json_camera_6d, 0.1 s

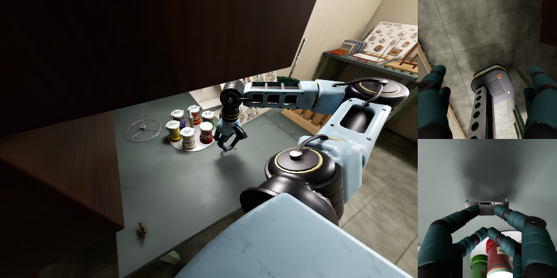R 71 19 584, 0 69 72, -88 34 -33, 16, tips 18 -17 130, 19 16 131, -19 6 127, -19 -5 127. L -450 511 39, 0 69 72, -30 -69 66, 112, tips 19 66 131, 19 -66 131, -19 -66 131, -19 66 131. Base. Head -47 46. Camera 516, 0 -69 -72
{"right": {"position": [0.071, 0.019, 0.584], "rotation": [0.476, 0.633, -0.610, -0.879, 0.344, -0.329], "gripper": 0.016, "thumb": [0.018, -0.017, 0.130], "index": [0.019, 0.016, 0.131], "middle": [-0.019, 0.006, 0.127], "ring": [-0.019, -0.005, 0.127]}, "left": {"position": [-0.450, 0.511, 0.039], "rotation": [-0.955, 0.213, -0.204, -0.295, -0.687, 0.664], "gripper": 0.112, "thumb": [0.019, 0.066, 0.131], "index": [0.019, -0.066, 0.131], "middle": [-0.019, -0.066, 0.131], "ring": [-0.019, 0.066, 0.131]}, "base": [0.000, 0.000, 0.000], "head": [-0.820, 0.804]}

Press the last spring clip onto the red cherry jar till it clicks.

{"right": {"position": [0.032, -0.043, 0.594], "rotation": [0.453, 0.642, -0.619, -0.892, 0.328, -0.312], "gripper": 0.001, "thumb": [0.018, -0.001, 0.125], "index": [0.019, -0.006, 0.121], "middle": [-0.019, -0.006, 0.121], "ring": [-0.019, 0.007, 0.121]}, "left": {"position": [-0.451, 0.511, 0.040], "rotation": [-0.955, 0.213, -0.204, -0.295, -0.687, 0.664], "gripper": 0.112, "thumb": [0.019, 0.066, 0.131], "index": [0.019, -0.066, 0.131], "middle": [-0.019, -0.066, 0.131], "ring": [-0.019, 0.066, 0.131]}, "base": [0.000, 0.000, 0.000], "head": [-0.818, 0.803]}
